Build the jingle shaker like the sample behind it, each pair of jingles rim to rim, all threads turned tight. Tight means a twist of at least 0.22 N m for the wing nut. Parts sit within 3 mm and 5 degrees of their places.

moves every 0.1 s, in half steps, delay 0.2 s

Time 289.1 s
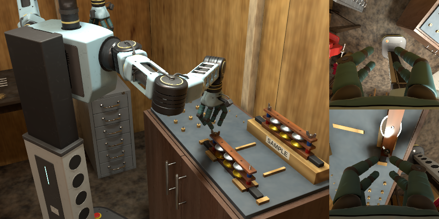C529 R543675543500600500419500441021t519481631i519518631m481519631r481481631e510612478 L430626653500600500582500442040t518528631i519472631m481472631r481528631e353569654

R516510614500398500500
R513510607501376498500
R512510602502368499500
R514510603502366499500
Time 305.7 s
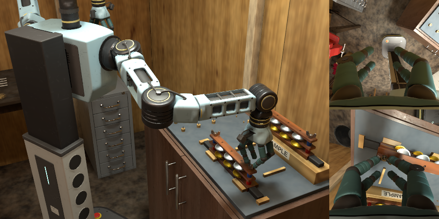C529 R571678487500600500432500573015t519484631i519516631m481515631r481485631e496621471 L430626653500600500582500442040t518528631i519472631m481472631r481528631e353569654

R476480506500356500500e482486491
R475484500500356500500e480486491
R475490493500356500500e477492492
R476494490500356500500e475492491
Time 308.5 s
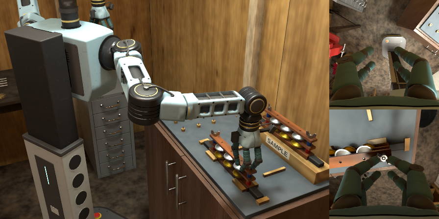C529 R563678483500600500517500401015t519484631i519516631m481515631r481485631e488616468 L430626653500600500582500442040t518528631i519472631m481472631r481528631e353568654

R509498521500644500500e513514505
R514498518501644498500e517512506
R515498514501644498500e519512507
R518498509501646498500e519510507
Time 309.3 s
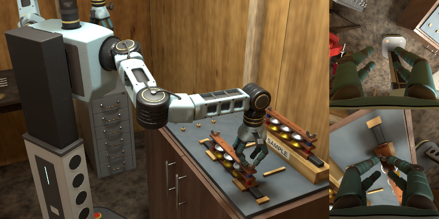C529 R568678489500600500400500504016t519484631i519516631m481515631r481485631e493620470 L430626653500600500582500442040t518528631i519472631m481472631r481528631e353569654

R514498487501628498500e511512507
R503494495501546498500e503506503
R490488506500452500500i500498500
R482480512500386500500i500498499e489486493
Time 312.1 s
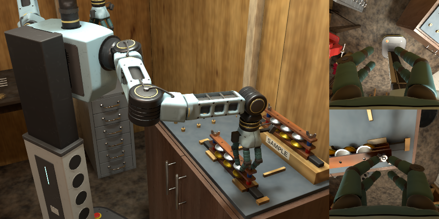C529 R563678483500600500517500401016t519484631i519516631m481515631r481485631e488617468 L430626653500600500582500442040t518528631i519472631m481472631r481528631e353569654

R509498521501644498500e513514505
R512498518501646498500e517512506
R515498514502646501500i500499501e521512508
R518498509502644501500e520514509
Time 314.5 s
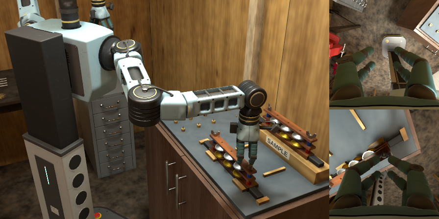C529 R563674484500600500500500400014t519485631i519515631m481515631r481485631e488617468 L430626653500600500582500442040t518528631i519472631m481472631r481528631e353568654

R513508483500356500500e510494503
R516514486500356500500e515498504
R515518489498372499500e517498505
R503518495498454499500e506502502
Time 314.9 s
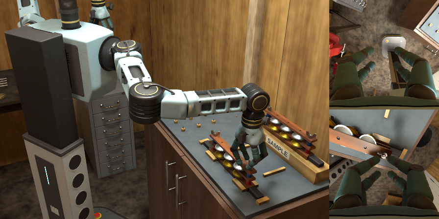C529 R565675480500600500584500446014t519485631i519515631m481515631r481485631e489615468 L430625653500600500582500442040t518528631i519472631m481472631r481528631e353568654

R491514504500540500500e496504499
R488508505500564500500e494504498
R491502504500542500500e496502499
Re498500499
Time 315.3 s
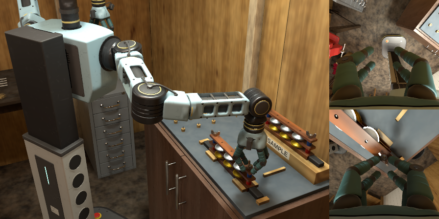C529 R565678480500600500588500453014t519485631i519515631m481515631r481485631e490615468 L430626653500600500582500442040t518528631i519472631m481472631r481528631e353569654

hold
hold
R491498504501548498500e494504498
R487498511501598498500e486512498
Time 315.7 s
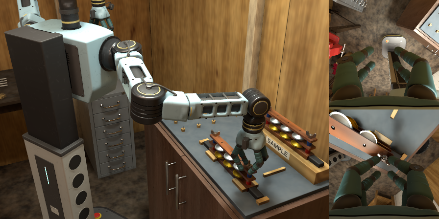C529 R565679480500600500582500443014t519485631i519515631m481515631r481485631e490616468 L430626653500600500582500442040t518528631i519472631m481472631r481528631e353569654

R485498517501632498500e490512499
R488498522500642500500e496512501
R492498523500644500500e499512502
R498498524500644500500e503514503
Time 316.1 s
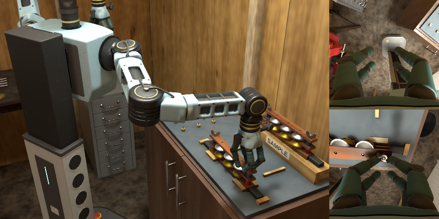C529 R563678482500600500538500408016t519484631i519516631m481515631r481485631e488617468 L430626653500600500582500442040t518528631i519472631m481472631r481528631e353569654

R504498524501644498500e509514504
R509498521501644498500t499500500i500499500e513514505
R512498518502644499500e517512506
R517498515502644501500e520516509
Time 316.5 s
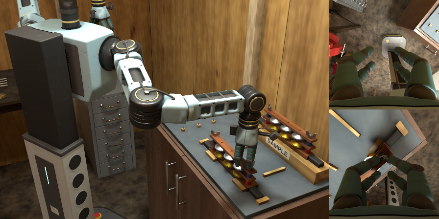C529 R563678487500600500443500418016t519484631i519516631m481515631r481485631e489620469 L430626653500600500582500442040t518528631i519472631m481472631r481528631e353569654

R518498511502644501500e522514510
R521500506500646500500e522512510
R521500499500646500500t501501501e520512509
R520498495500644500500i500498500e518516511
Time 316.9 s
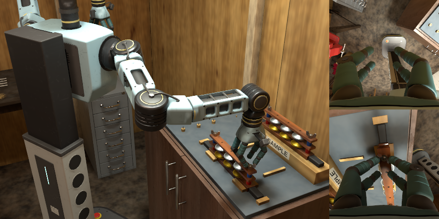C529 R567679489500600500400500492016t518484631i519516631m481515631r481485631e493622470 L430626653500600500582500442040t518528631i519472631m481472631r481528631e353569654

R519498491500644500500e516514510
R514498487500628500500t501501500e513510507
R503494495498546499500t501501499i500497499e504500501
R490488506498452499500
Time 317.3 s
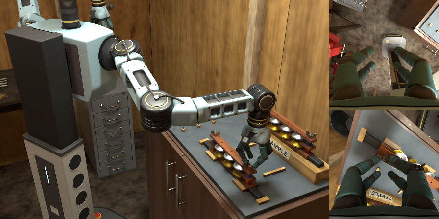C529 R570678488500600500424500564016t519484632i519516632m481515631r481485631e495624472 L430626653500600500582500442040t518528631i519472631m481472631r481528631e353568654

R482482512500386500500t500501499e487488493
R477478510500362500500e484488492
R474480504500356500500t499499500i500501500e480488491
R473484499500356500500e478482488
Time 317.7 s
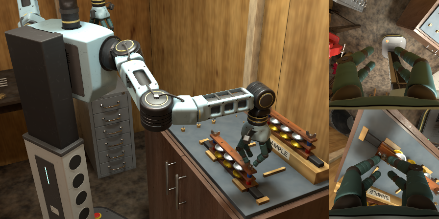C529 R569676489500600500405500532012t519485631i519514631m481515631r481485631e494623471 L430626653500600500582500442040t518528631i519472631m481472631r481528631e353569654

R477490494500356500500e478488490
R478494490500356500500e480486491
R481496487500356500500e481490493
R482498483500356500500e483488494
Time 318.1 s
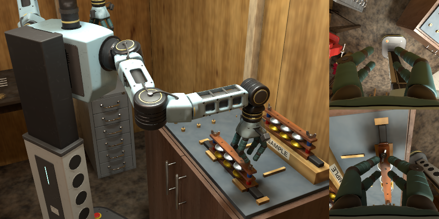C529 R565674488500600500410500456014t518484631i519515631m481515631r481485631e491621470 L430626653500600500582500442040t518528631i519472631m481472631r481528631e353569654

R487500480500356500500e485486494
R492500477500356500500e491488496
R496498476500356500500e497488497
R502498476500356500500e501488498
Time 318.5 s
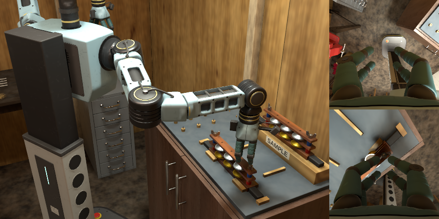C529 R563674485500600500478500403015t518484631i519515631m481515631r481485631e488619468 L430626653500600500582500442040t518528631i519472631m481472631r481528631e353568654

R508502479498356499500e508486500
R511508482498356499500e514488502
R514514485500356500500e514496504
R515518489500372500500e517498505
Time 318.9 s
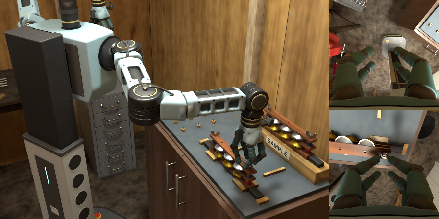C529 R564675481500600500562500421015t518484631i519515631m481515631r481485631e488616468 L430626653500600500582500442040t518528631i519472631m481472631r481528631e353569654

R505518497500454500500e510500503
R491514504498548499500e496504499
R481506509500614500500e484512498
R479502515501638498500e484516498
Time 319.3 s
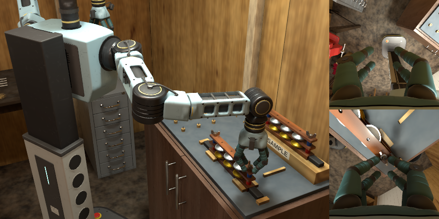C529 R566678480500600500594500466015t518484631i519515631m481515631r481485631e490616469 L430626653500600500582500442040t518528631i519472631m481472631r481528631e353569654

R483500518501642498500e486514498
R488500522500644500500e492514500
R492498521500644500500e499512502
R498500522500644500500e505512503
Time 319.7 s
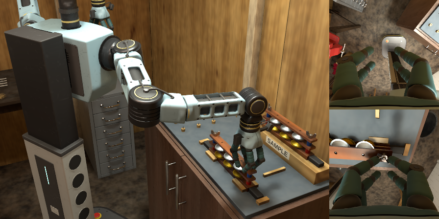C529 R563679483500600500528500404015t518484631i519516631m481515631r481485631e488618468 L430626653500600500582500442040t518528631i519472631m481472631r481528631e353569654

R503498521500644500500e509514504
R507498520500644500500t501501500e513512505
R514500518501646498500e516518508
R517500515501646498500e518516509
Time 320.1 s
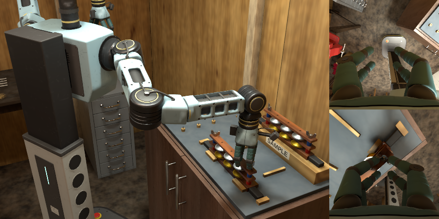C529 R563679487500600500443500418016t518484631i519516631m481515631r481485631e489621469 L430626653500600500582500443040t518528631i519472631m481472631r481528631e353569654

R518498509501644498500e520514509
R519498505502644501500e520512509
R521498499502644501500i500499500e522516512
R520500495500644500500e520516511
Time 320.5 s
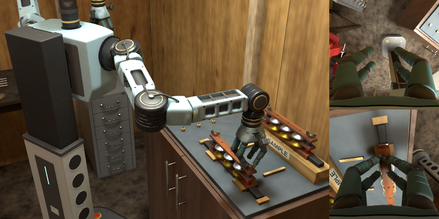C529 R566679489500600500402500482016t519484631i519516631m481515631r481485631e492623470 L430626653500600500582500442040t518528631i519472631m481472631r481528631e353569654

R519498491500644500500e516514510
R514498487500628500500e513510507
R503494495501546498500e503506503
R490488506498452499500t500501499i500498499
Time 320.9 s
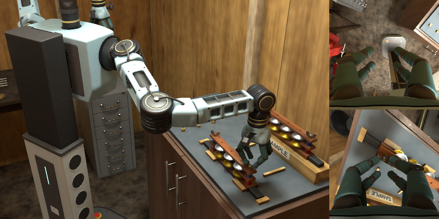C529 R571679487500600501430499571016t519484631i519516631m481515631r481485631e496626472 L430626653500600500582500442040t518528631i519472631m481472631r481528631e353569654

R480482511498386499500e488484491
R477478510498362499500e484482490
R474480504500356500500t500499500i500500501e482484489
R475484500500356500500i500501501e480482489
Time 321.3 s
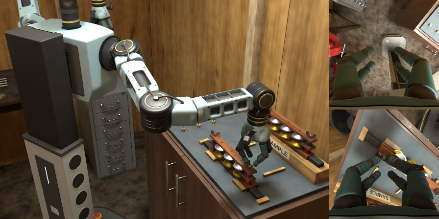C529 R569677488500600500409500542013t519485630i519515631m481515631r481485631e495625472 L430626653500600500582500442040t518528631i519472631m481472631r481528631e353569654

R475490493500356500500e480488491
R476494490500356500500e480486491
R479496486500356500500e482484491
R484498483500356500500e483488494
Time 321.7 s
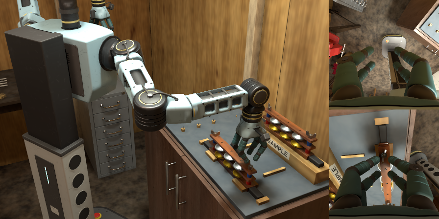C529 R565674488501600500410500456015t519484631i519516632m481515631r481485631e491622470 L430626653500600500582500442040t518528631i519472631m481472631r481528631e353569654

R487498480499356502500e489488495
R492498477499356502500e493486496
R498500477500356500500e497488497
R504500478500356500500e501486498
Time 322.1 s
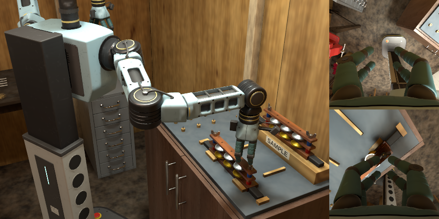C529 R563674485500600500489500401015t519484631i519516632m481515631r481485631e488619468 L430626653500600500582500442040t518528631i519472631m481472631r481528631e353569654

R508502479500356500500e506486500
R511508480500356500500e512488501
R514514485500356500500e512496503
R515518489500372500500e517496505
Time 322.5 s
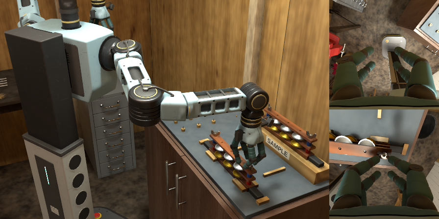C529 R564675481500600500570500429015t519484631i519516632m481515631r481485631e489616468 L430626653500600500582500442040t518528631i519472631m481472631r481528631e353569654

R503518497500454500500e508500502
R493514502501540498500e496504499
R488506505499564498500e492506498
R491502504499542498500e494504498
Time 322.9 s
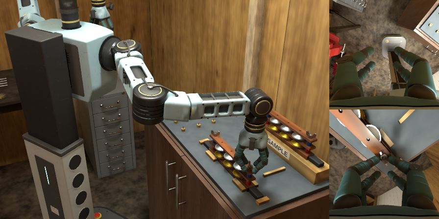C529 R566678480500600500592500460015t519484631i519516632m481515631r481485631e490616469 L430626653500600500582500442040t518528631i519472631m481472631r481528631e353569654

R494500500500514500500e500502500
hold
R498498499
R498498501500508500500
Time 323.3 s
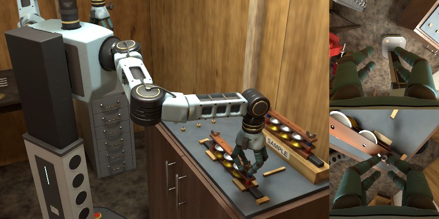C529 R565679480500600500583500444015t519484631i519516632m481515631r481485631e489617468 L430626653500600500582500442040t518528631i519472631m481472631r481528631e353569654

R492498506500550500500e494508500
R486498513500596500500e490512499
R485498519501630498500e488512499
R488498522501640498500e492514500
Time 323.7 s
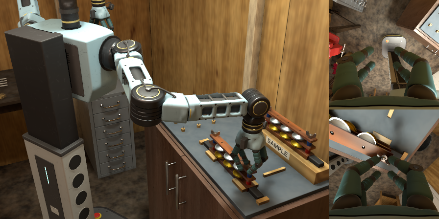C529 R564679481500600500572500431015t519484631i519516632m481515631r481485631e489617468 L430626653500600500582500442040t518528631i519472631m481472631r481528631e353569654

R494498523500644500500t500500501e498514501
R498498522500644500500i500499499e505514503
R503498521500644500500e509512504
R507498520500644500500t499501500e513518507
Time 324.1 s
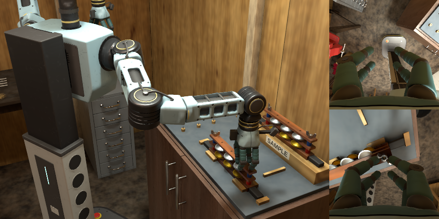C529 R563679484500600500495500400016t519484631i519517632m481515631r481485631e488620468 L430626653500600500582500442040t518528631i519472631m481472631r481528631e353569654

R512500518501644498500i500498499e516516508
R517500515500644500500e520516509
R518498511500644500500e520514509
R521498506501646498500t501502499e522518512
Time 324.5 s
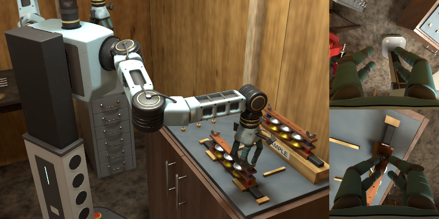C529 R565679488500600500419500441016t518484632i519516631m481515631r481485631e490623470 L430626653500600500582500442040t518528631i519472631m481472631r481528631e353569654

R521498499501644498500e520516511
R520498495501644498500e518514511
R517498490500644500500i500497499e518514511
R514496487500628500500e514514510
